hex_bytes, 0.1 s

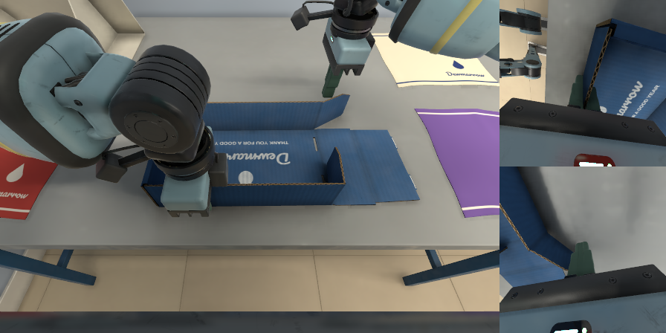R 167 314 405, 0 100 0, 0 0 100, 0. L -74 345 162, 0 100 0, -1 0 100, 2. Base. Head 0 56. Camera 364, 0 83 56, 100 0 0

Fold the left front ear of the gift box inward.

7F97E9823800800800FFF800800800800800800FF0800800800800800
